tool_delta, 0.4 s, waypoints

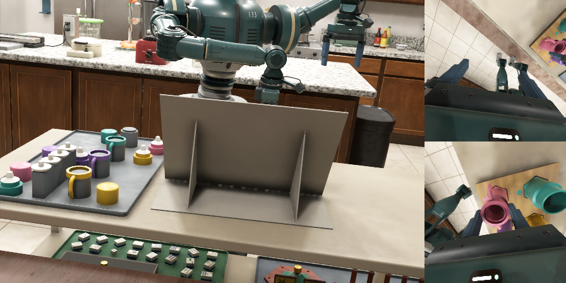R 196 373 1434, 1 100 10, -15 10 -98, 57. L 430 184 1576, 0 100 0, -96 0 -29, 110. Base. Camera 494, 2 29 96, 100 -8 0

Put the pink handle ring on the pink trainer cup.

R500501509488500500490 B500500500
